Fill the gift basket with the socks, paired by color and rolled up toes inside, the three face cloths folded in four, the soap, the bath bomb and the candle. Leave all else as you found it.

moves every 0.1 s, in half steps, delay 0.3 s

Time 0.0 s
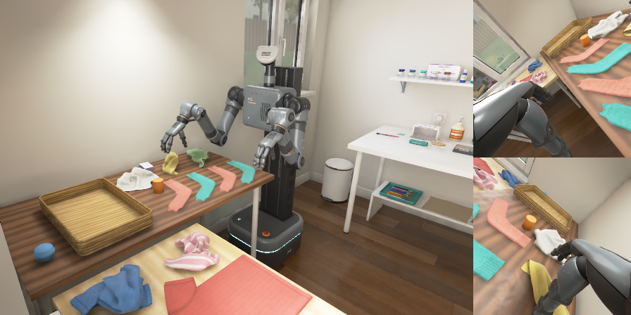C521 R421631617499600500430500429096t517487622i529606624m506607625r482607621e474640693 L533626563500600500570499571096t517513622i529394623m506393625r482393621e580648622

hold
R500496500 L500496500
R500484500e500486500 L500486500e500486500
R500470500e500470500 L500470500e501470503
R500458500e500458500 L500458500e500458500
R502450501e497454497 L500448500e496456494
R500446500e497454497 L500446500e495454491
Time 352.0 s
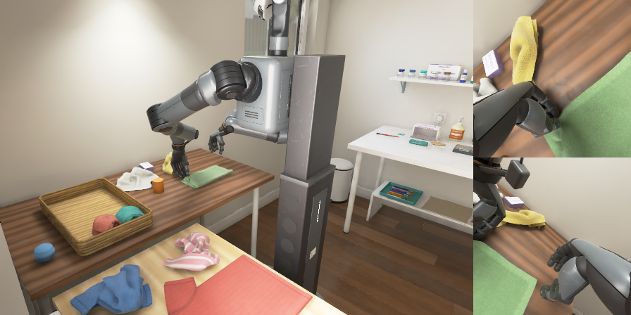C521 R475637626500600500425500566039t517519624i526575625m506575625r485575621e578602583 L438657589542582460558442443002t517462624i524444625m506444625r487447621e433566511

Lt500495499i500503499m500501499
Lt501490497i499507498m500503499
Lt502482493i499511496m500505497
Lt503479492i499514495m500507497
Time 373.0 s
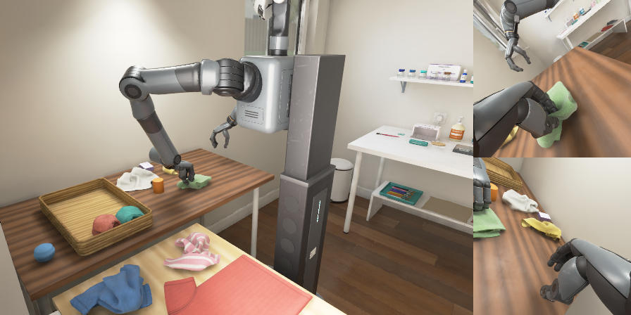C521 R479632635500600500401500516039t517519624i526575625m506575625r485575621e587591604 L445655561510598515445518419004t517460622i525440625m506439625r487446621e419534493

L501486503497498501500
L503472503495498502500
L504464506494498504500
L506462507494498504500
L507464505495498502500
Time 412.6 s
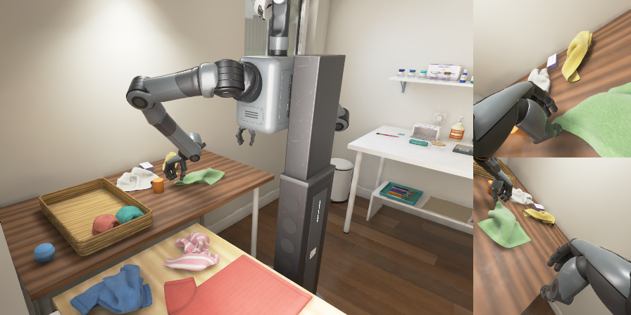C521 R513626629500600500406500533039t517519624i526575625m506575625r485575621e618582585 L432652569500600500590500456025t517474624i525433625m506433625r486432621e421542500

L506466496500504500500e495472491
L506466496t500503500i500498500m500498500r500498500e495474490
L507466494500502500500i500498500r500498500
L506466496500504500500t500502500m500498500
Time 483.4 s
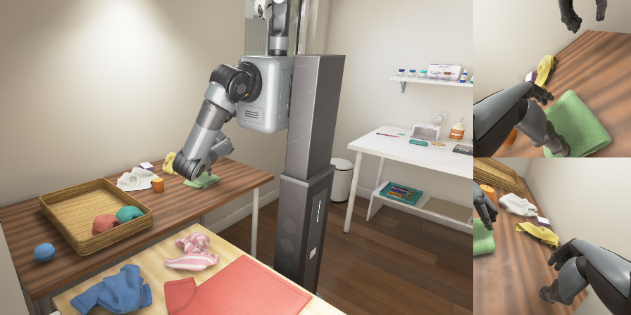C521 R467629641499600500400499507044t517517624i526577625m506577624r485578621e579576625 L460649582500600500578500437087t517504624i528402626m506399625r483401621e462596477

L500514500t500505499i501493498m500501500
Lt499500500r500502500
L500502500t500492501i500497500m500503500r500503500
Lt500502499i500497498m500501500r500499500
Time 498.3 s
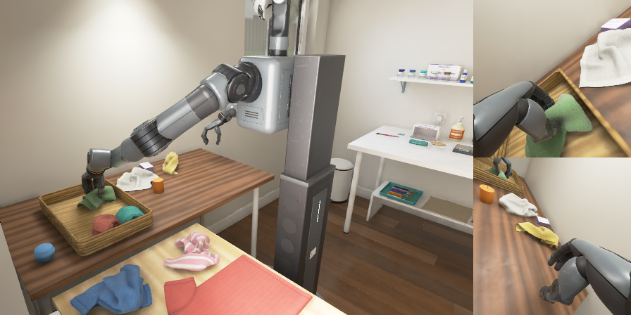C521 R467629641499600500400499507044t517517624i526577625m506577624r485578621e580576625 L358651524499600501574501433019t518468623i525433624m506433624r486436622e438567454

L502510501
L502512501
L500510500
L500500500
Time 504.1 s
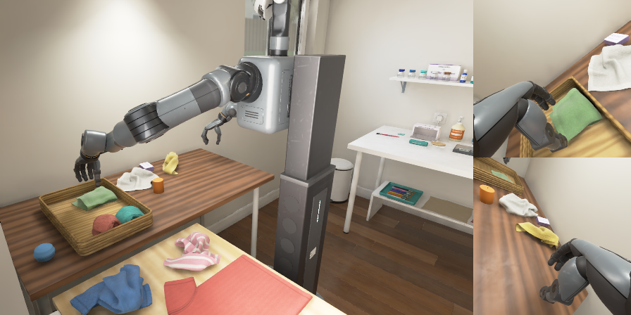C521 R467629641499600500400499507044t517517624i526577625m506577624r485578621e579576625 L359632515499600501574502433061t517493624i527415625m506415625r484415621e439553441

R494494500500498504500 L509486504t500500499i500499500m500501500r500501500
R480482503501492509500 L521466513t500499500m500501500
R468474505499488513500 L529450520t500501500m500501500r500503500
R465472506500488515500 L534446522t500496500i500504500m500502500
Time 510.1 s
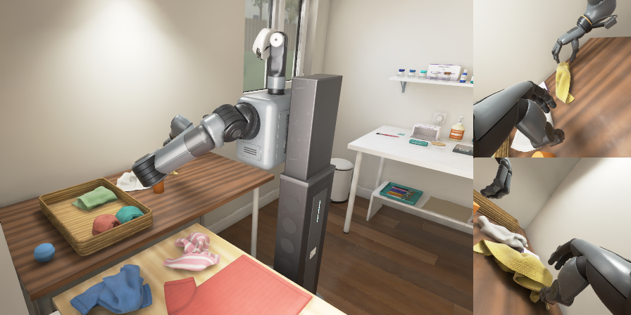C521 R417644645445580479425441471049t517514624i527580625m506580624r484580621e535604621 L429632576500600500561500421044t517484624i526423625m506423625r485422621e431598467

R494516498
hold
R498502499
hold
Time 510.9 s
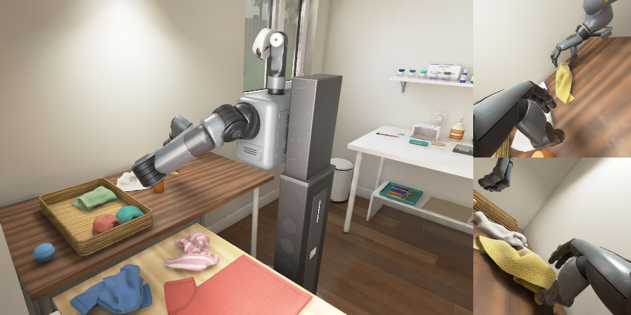C521 R413648643442579478426438472054t517511624i527582625m506582624r484582621e530603618 L429632576500600500561500421044t517484624i526423625m506423625r485422621e431598467

R495510496
R493508495
R493504497
R489502496
R489500496t500501500r500498500
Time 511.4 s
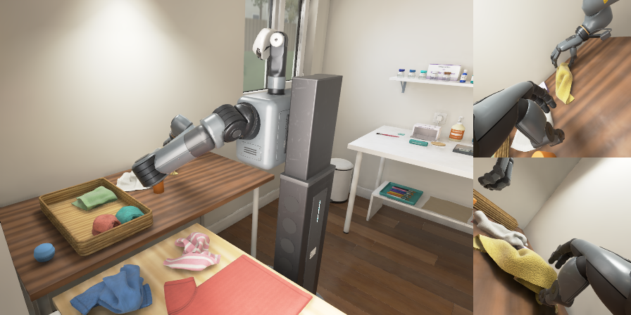C521 R413649643442579478426438472054t517511624i527582625m506582624r484582621e529603618 L429632576500600500561500421044t517484624i526423625m506423625r485422621e431598467

R489496496i500499500m500499500r500499500
R489494496
hold
hold
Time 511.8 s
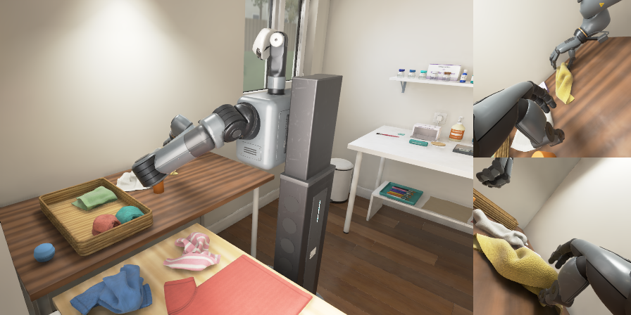C521 R410650642442579478426438472054t517511624i527582625m506582624r484582621e526601617 L429632576500600500561500421044t517484624i526423625m506423625r485422621e431598467

hold
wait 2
Rt500502500i500499500r500496500
R502500501501500498500t500506500i500497500m500498500r500495500
R504500501501500496500t500504500i500496500m500496500r500497500
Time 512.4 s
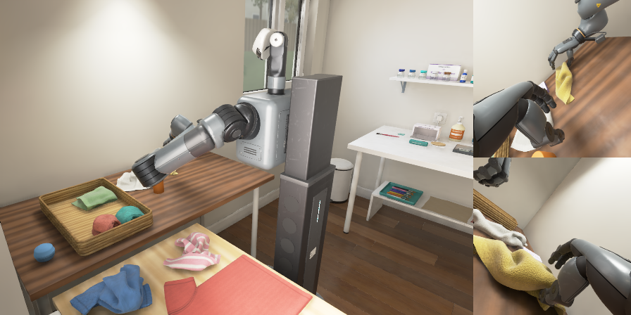C521 R409649642442579478426438472052t517512624i527581625m506581624r484581621e524600616 L429632576500600500561500421044t517484624i526423625m506423625r485422621e431598467

R504500501501500496500t500503500i500498500m500499500r500497500
R504500501501500496500i500498500m500499500
Rt500504500i500495500m500495500r500496500
R504498501501500498500t500504500m500495500
R504500501501500496500t500505500i500495500m500495500r500496500
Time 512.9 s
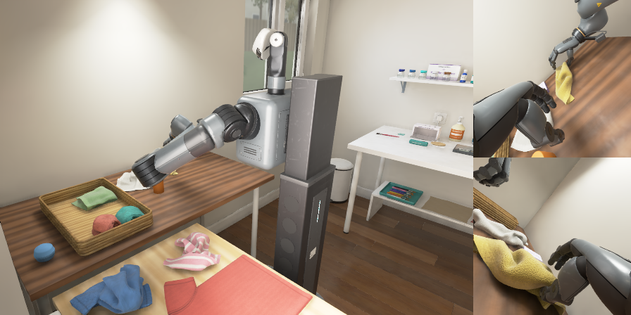C521 R410649642444580479425440471045t517516624i526578625m506578624r485577621e525601617 L429632576500600500561500421044t517484624i526423625m506423625r485422621e431598467

R504500501t500504500i500496500m500495500
R504498501501500498500t500504499m500499500r500495500
R506500502501500496500t500501500i500498500m500499500r500498500
Rt500504500i500495500m500495500r500496500
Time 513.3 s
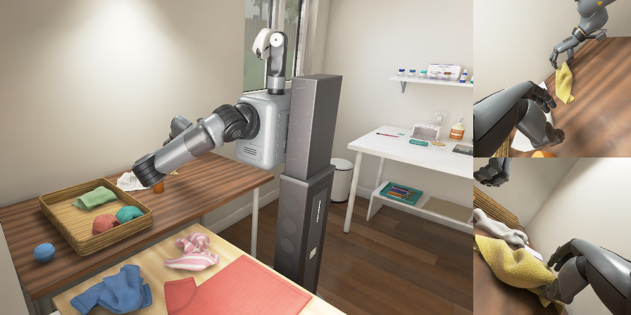C521 R410649642446582480424442471037t517520624i526573625m506574624r485572621e526601617 L429632576500600500561500421044t517484624i526423625m506423625r485422621e431598467

R504500501501500498500m500495500
R506498502t500505500i500495500m500495500r500496500
R506498502501500498500t500505500i500497500m500496500r500497500
R506500500t500503499m500499500r500495500
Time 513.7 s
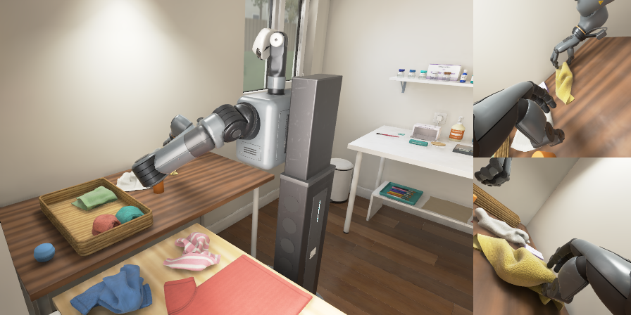C521 R411649642447583480423444470028t517524624i525568625m506569624r486568621e527601618 L429632576500600500561500421044t517484624i526423625m506423625r485422621e431598467

R504500500501500498500t501507498i500495499m500498499r501494500
R504500501t500503500i500497500m500496500r500498500
Rt500503500i500498500m500499500r500497500
Rt500507499i500496499m500498500
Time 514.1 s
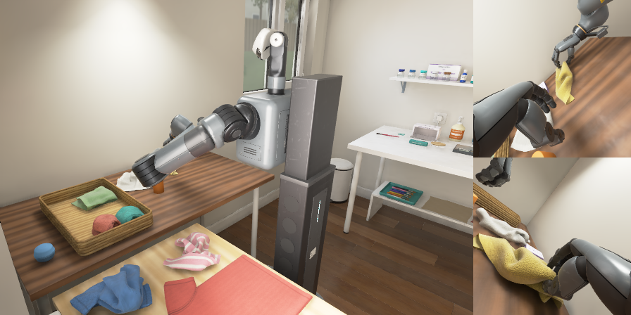C521 R413649643449584481422445470019t517529623i525564625m506565624r486563621e529602619 L429632576500600500561500421044t517484624i526423625m506423625r485422621e431598467

Rt500498500i500499500m500501500r500500501
Rt500503499i500497499m500498500r500497500
Rt499496501i500502500r500502500
Rt500502500i500499500m500499500r500497499
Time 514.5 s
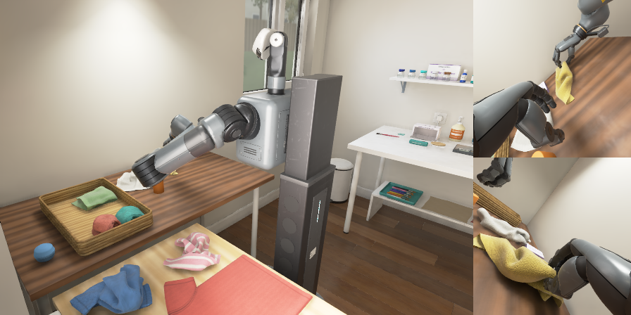C521 R413649643449584481422445470009t517535622i525559624m506563624r486559621e529602619 L429632576500600500561500421044t517484624i526423625m506423625r485422621e431598467

Rt500498501i500501501m500499500r500501500
Rt500500501i500501500r500497500
Rt500505499i500498499m500498500
Rt500501500i500499500m500501500r500499500
Rt500505499i500497500m500499500r500498500
Rt501508497i500495499m500498499
Rt501512496i499493498m500496499r500498500
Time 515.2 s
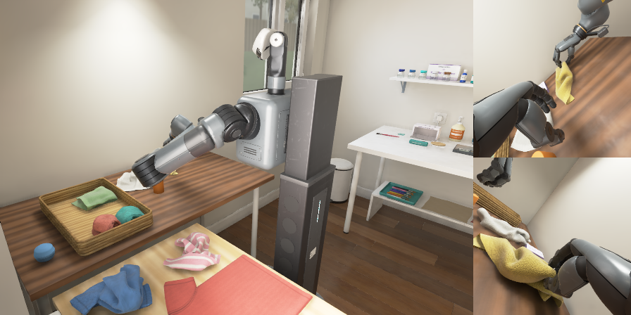C521 R413649643449584481422445470007t517536623i525559624m506560624r487557621e529602619 L429632576500600500561500421044t517484624i526423625m506423625r485422621e431598467

Rr500498500
hold
Ri500494498m500498499
hold
hold
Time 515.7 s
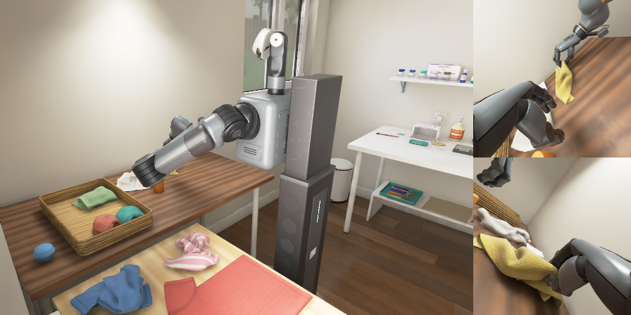C521 R413649643449584481422445470000t517541621i524556624m506558624r487554621e529602619 L429632576500600500561500421044t517484624i526423625m506423625r485422621e431598467

R508484501501502496500
R517468500502504494500
R522460500502504494500e549500528
R522460498503504493500
R534462496502510490500
R547462495503514488500
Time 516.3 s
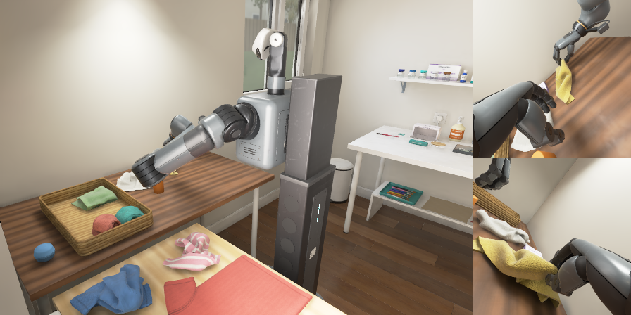C521 R414646643451585482420448471000t517541621i524556624m506557623r487554621e534603621 L429632576500600500561500421044t517484624i526423625m506423625r485422621e431598467

R555460492503516488500
R555458492502516490500m500499500 L502498501
R553460491500516489500
R553464491501518487500
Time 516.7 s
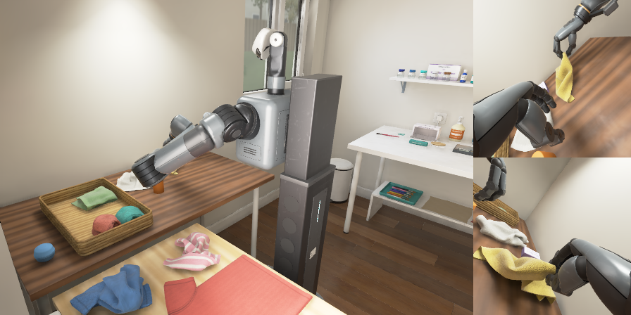C521 R422637643456589488415454476000t517541622i524556624m506557623r487554621e547602628 L429632576500600500561500421044t517484624i526423625m506423625r485422621e431598467

R556470490501522486500t501508497
R560474489500524485500m500499500r500499500
R563478488500526485500
R565480489500526485500
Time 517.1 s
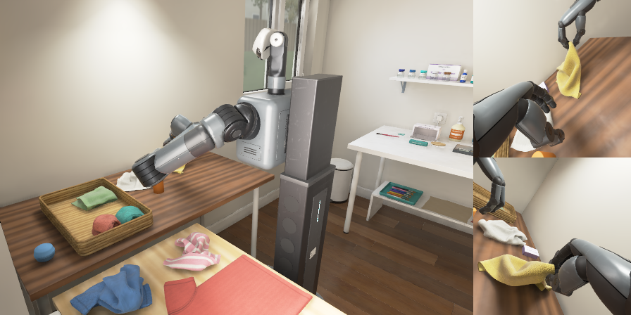C521 R434629641462592495409462486000t517541622i524556624m506557623r487554621e561600632 L429632576500600500561500421044t517484624i526423625m506423625r485422621e431598467

R562480490498526484500
R558482490498524484500
R536488495500514489500
hold
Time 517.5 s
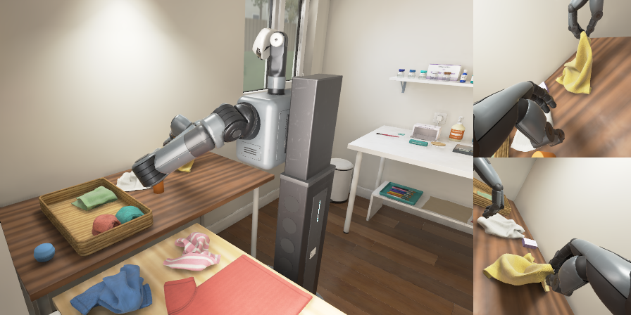C521 R450623639473596502404473507000t517541621i524556624m506557623r487553621e575599632 L429632576500600500561500421044t517484624i526423625m506423625r485422621e431598467

hold
hold
hold
hold
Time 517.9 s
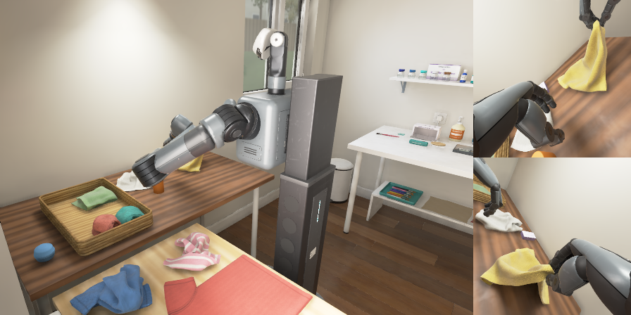C521 R456621638479598504403479515000t517541621i524556624m506557623r487553621e578598632 L429632576500600500561500421044t517484624i526423625m506423625r485422621e431598467

hold
R519496507499508497500
R537492515498514495500
R547488518498516493500
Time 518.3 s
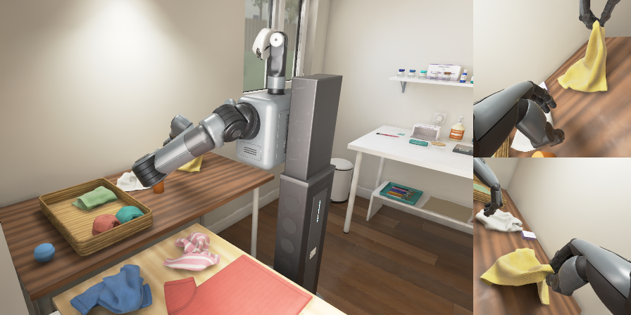C521 R456622638480598503403479515000t517541621i524556624m506557623r487553621e578598632 L429632576500600500561500421044t517484624i526423625m506423625r485422621e431598467

R548488519498516493500
R547490518498516493500
R545492518498516495500
R550502520498518495500
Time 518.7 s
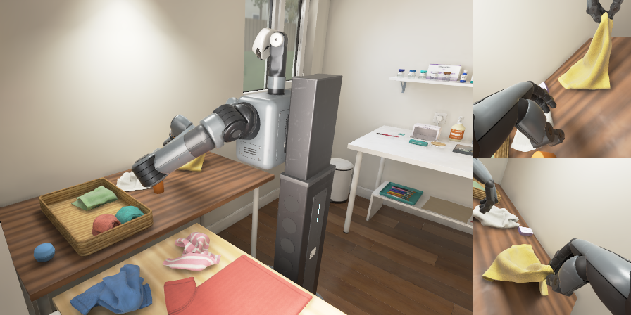C521 R463620640483598504404482523000t516541621i524556624m506557623r487553621e582597632 L429632576500600500561500421044t517484624i526423625m506423625r485422621e431598467

R558512521498520495500
R563518521498522495500
R561520520498524495500
R561520520498524495500
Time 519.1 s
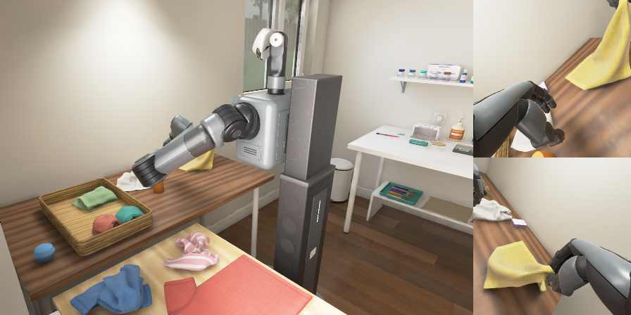C521 R473619644487599504408486536000t516541621i524556624m506557623r487553621e591594630 L429632576500600500561500421044t517484624i526423625m506423625r485422621e431598467

R557518518498522495500
R535510509500514496500
R512504503
hold
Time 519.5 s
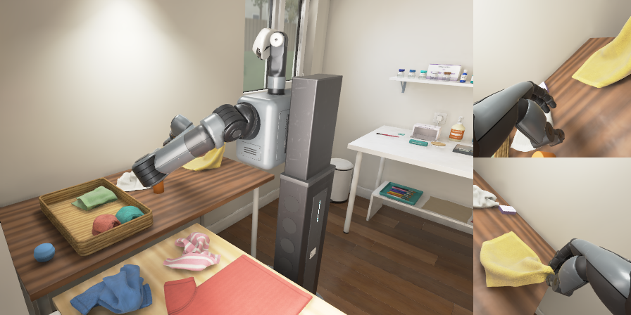C521 R487623649491600504415490551000t516541621i524556624m506557623r487553621e601592626 L429632576500600500561500421044t517484624i526423625m506423625r485422621e431598467

hold
hold
hold
R487484484500502500500 L502500501508498490500t500501500i500499500m500499500r500499500
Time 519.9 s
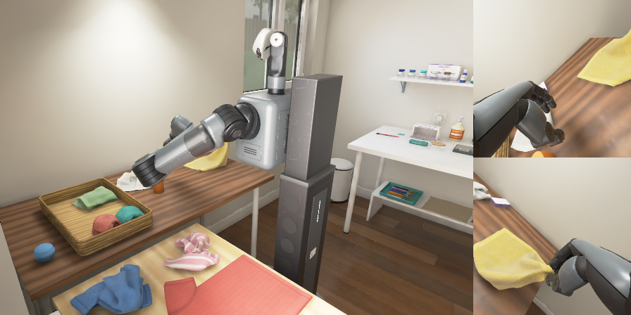C521 R491624650493600504418492557000t516541621i524555624m506557623r487553621e604591624 L429632576500600500561500421044t517484624i526423625m506423625r485422621e431598467

R474470468498506499500 L506502502516496481500t500502500i500498500m500498500r500498500
R467462459499506497500 L506504502520496476500
R469464458499506497500 L506506502520496476500t500502500i500498500m500498500r500498500
R469464460499506497500 L506506502520496476500i500498500
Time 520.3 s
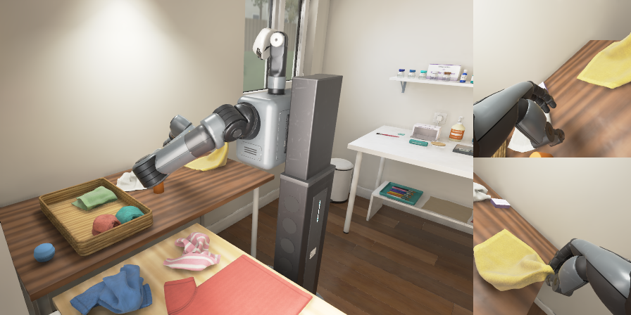C521 R490622648493600504419492558000t516541621i524555624m506557623r487553621e603592625 L430632576505600504562500422045t517484624i526423625m506423625r485422621e432598466

R470466460499508497500 L507504503520494476500t500502500i500498500m500498500r500498500
R469474458499506497500 L507504503520494478500
R468482455497504497500 L508506501520496478500t500502500i500498500m500498500r500498500
R468488455495504496500 L508506501520496476500
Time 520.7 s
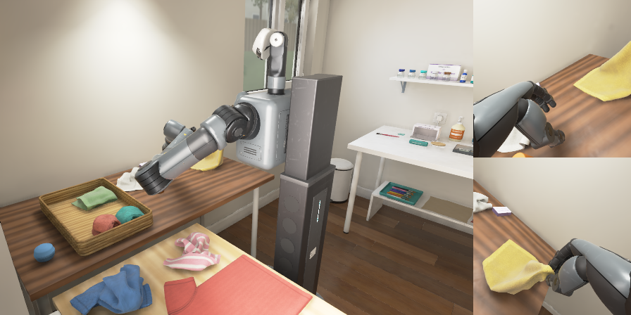C521 R482614638496600504422494563000t516541621i524555624m506557623r487553621e590593631 L432633578524595521565500424050t517486624i527420625m506420625r484420621e437601458

R468488455495504496500 L507506503522496476500t500502500i500498500m500498500r500498500
R468488455497504497500 L507506503521496478500
R471490459497504497500 L506506502519496479500
R482494474 L504504501511496487500
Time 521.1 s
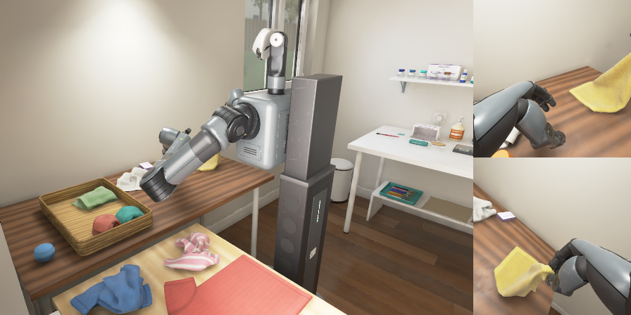C521 R475611629498600501424498565000t516541621i524555624m506557623r487553621e578596633 L434634579539585536568500426053t516488624i527418625m506418625r484418621e442604453

L502502501504498495500
hold
hold
hold
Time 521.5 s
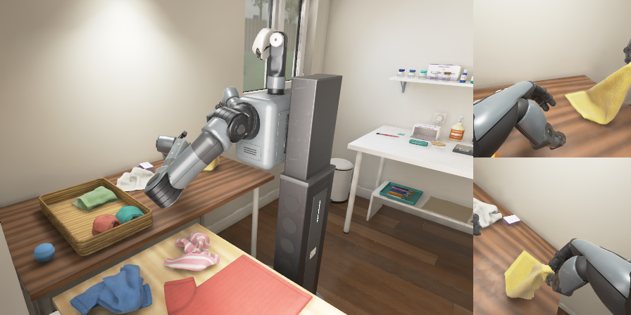C521 R471609623500600500425500567000t516541621i524555624m506557623r487553621e570596634 L435634579546577545569500428055t516489624i527418625m506417625r484417621e446607451

hold
hold
R500496500 L500496500
R500486500e499486502 L500486500e496482499
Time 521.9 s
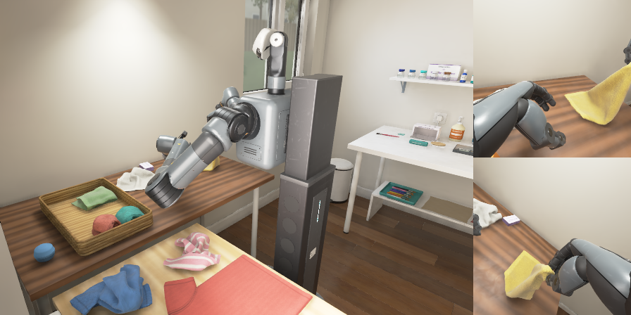C521 R471609623500600500425500567000t516541621i524555624m506557623r487553621e570596634 L436634579546577545569500428055t516489624i527418625m506417625r484417621e446607451

R500472500e500470500 L501472498e497466497
R501458498e500460500 L501460498e499458497
R501450498e496456500 L501450498e498456499
R500448500e496456500 L500450500e497456501
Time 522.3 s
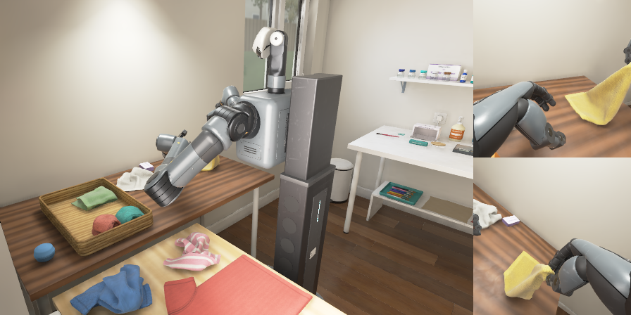C521 R471607623500600500425500567000t516541621i524555624m506557623r487553621e570595634 L435632579546577545569500428055t516489624i527418625m506417625r484417621e445605451

R500454500e497458501 L500454500e498458499
R500460500e500460500 L500460500e500460500
R500462500e500460500 L500462500e500460500
R500462500e500460500 L500462500e500460500
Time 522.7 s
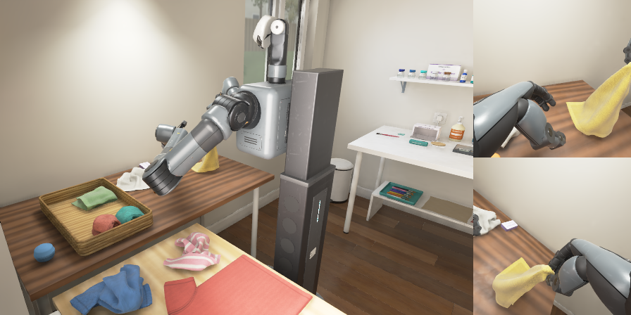C521 R471595623500600500425500567000t516541621i524555624m506557623r487553621e569584634 L436621579546577544569500428055t516489624i527418625m506417625r484417621e445593451

R500462500e500460500 L500462500e500460500
R500460500e500460500 L500460500e502462501
R502458501e500460500 L500458500e500460500
R500460500e500460500 L500460500e500460500
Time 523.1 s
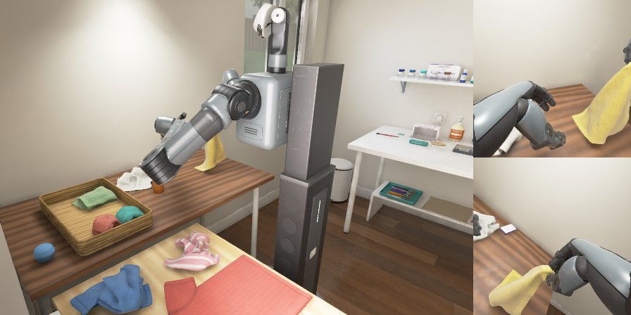C521 R471588623500600500425500567000t516541621i524555624m506557623r487553621e569577634 L436613579546577544569500428055t516489624i527418625m506417625r484417621e444587451

R501464498e501462498 L500464500e502462501
R500472500e505462498 L500472500e504464500
R500486500e505476498 L500486500e504476500
hold
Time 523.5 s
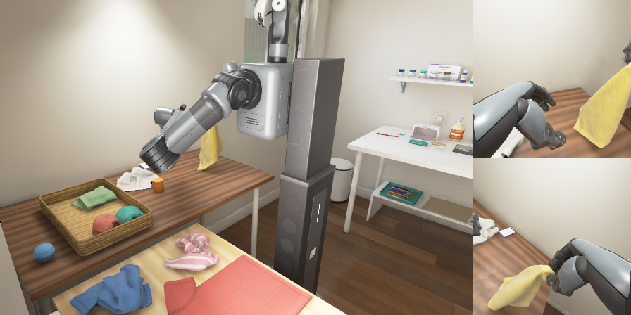C521 R471578623500600500425500567000t516541621i524555624m506557623r487553621e569567634 L435604579546577544569500428055t516489624i527418625m506417625r484417621e445576451

hold
hold
hold
hold
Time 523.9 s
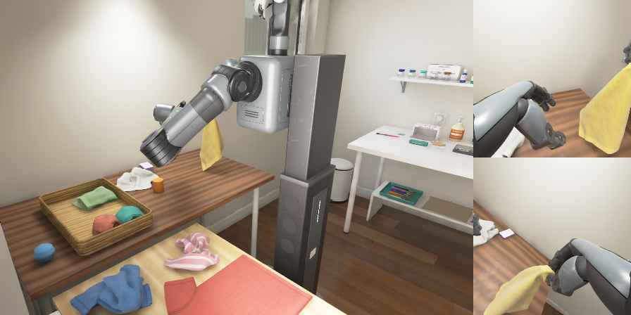C521 R471577623500600500425500567000t516541621i524555624m506557623r487553621e570564634 L435602579546577544569500428055t516489624i527418625m506417625r484417621e445573451

hold
hold
hold
hold
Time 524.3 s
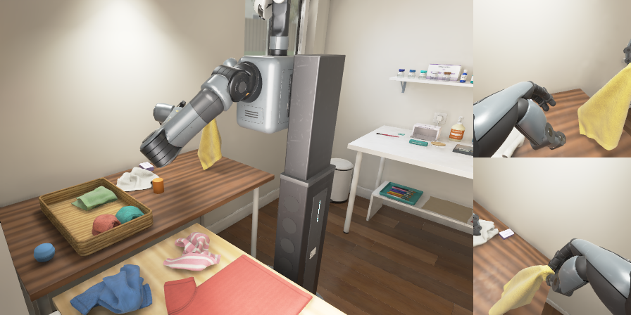C521 R471577623500600500425500567000t516541621i524555624m506557623r487553621e570564634 L435602579546577544569500428055t516489624i527418625m506417625r484417621e445573451

hold
R494498493497510497500 L504502489502494501500t500501500i500499500m500499500
R486496486492520493500 L506504479503490499500r500499500
R482496480488524491500 L507504472503488497500i500499500
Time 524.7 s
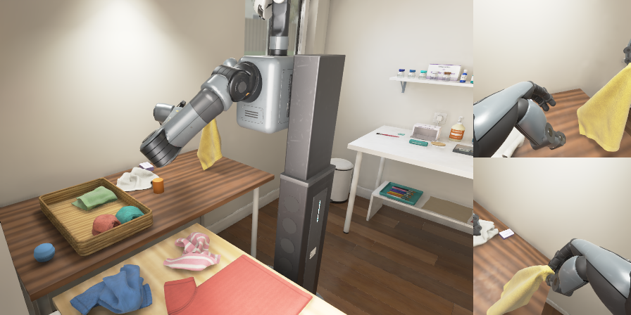C521 R471577623500600500425500567000t516541621i524555624m506557623r487553621e570564634 L435602579546577544569500428055t516489624i527418625m506417625r484417621e445573451

R482498480488524491500e449490504 L505504472503488497500t500501500i500499500m500499500
R483498483488524491500e456476508 L506504474501488498500
R484496485490524492500e460472510 L507504477501486498500t500501500i500499500m500499500r500499500
R484496485490524494500e461474506 L509504478503486499500
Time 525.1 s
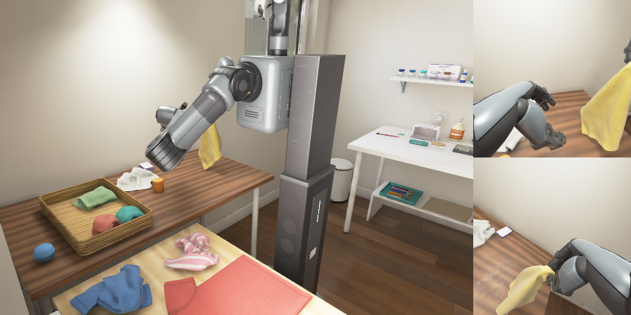C521 R468576619505600492438509578000t516541621i524555624m506557623r487553621e559564634 L437603574543575550575500434057t516490624i527417625m506416625r484416621e452575445

R483498483488524493500e463470507 L508506475503488499500t501501500i500499500m500499500r500499500
R483498483488522491500e464468505 L506504474503488499500
R483496483488522491500e466472504 L506506474503488497500t500501500i500499500m500499500r500499500
R485496483487524495500e471474502 L511506478503488497500t500501500
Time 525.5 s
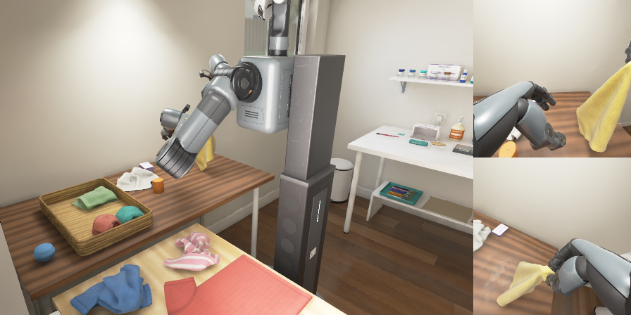C521 R465576616508598484452518586000t516541621i524555624m506557623r487553621e553559635 L438603570539574554581501441058t516490624i527416625m506416625r484415621e458578442

R487498484488524497500e476476501 L512506481503486499500t500501500i500499500m500499500r500499500
R486498486487522499500e481474503 L511508483503484499500t500501500
R484498485486522499500e483472504 L511508483501484498500t500501500i500499500m500499500r500499500
R485498483486524497500e482474502 L513508484501486498500t500501500
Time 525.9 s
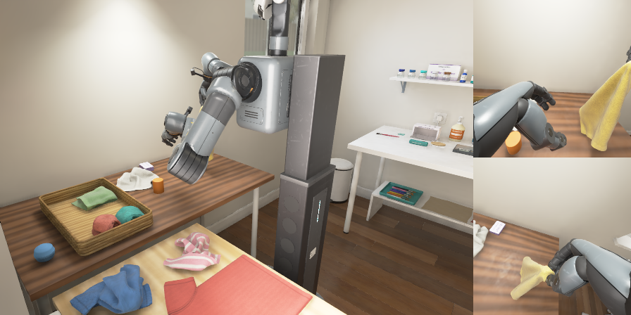C521 R462575612509596473469528591000t516541621i524555623m506557623r487553621e546553636 L439605565535572560586500449060t517491624i527415625m506415625r484415621e467579437

R485498483486524497500e483478500 L511508483503486499500t500501500i500499500m500499500r500499500
R485498483486524499500e485476500 L511508483503486499500t500501500
R485498483487522499500e488470504 L513508484503486499500t500501500i500499500m500499500
R487498484488522497500e488474502 L513508484503486499500
